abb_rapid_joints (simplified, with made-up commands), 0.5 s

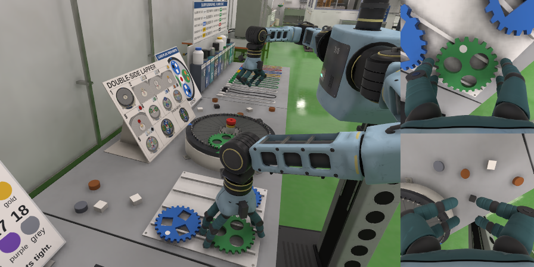R joints 73 88 -70 134 -89 92 2, 342 -309 153, 0 0 -100, -72 -69 0, 26, tips 19 -21 109, 19 21 109, -19 21 109, -19 -21 109. L joints 83 89 -107 115 -100 69 -128, 364 399 18, 0 -1 -100, -92 -40 0, 112, tips 19 66 132, 19 -66 131, -19 -66 131, -19 66 131. Torso joints 681. Base. Camera 376 834 503, 14 -87 -47, -98 -17 3
T_ROB_R: MoveAbsJ [72.6,87.9,-70.4,134.0,-88.8,91.8,2.4], v10, fine, tool0;
T_ROB_R: g_MoveTo 25.6;
T_ROB_R: Set_thumb [18.6,-21.0,109.4];
T_ROB_R: Set_index [18.6,20.7,109.4];
T_ROB_R: Set_middle [-18.6,20.8,109.0];
T_ROB_R: Set_ring [-18.6,-20.8,109.2];
T_ROB_L: MoveAbsJ [83.4,88.9,-106.8,115.4,-100.4,68.8,-128.0], v10, fine, tool0;
T_ROB_L: g_MoveTo 111.7;
T_ROB_L: Set_thumb [19.1,66.1,131.6];
T_ROB_L: Set_index [18.6,-65.8,131.1];
T_ROB_L: Set_middle [-18.6,-66.2,131.3];
T_ROB_L: Set_ring [-18.6,66.4,131.3];
Set_torso [681.4];
Set_base [0.0,0.0,0.0];

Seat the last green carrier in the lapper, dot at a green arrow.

T_ROB_R: g_MoveTo 25.7;
T_ROB_R: Set_thumb [18.6,-21.1,109.4];
T_ROB_R: Set_index [18.6,20.8,109.3];
T_ROB_R: Set_middle [-18.6,20.5,109.0];
T_ROB_R: Set_ring [-18.6,-20.9,109.1];
T_ROB_L: MoveAbsJ [83.2,88.9,-106.9,115.4,-100.5,68.5,-127.9], v10, fine, tool0;
T_ROB_L: g_MoveTo 110.7;
T_ROB_L: Set_thumb [18.3,63.8,131.5];
T_ROB_L: Set_index [18.6,-63.9,131.1];
T_ROB_L: Set_middle [-18.6,-58.3,131.5];
T_ROB_L: Set_ring [-18.6,58.3,131.5];
Set_base [-0.1,-0.1,0.0];
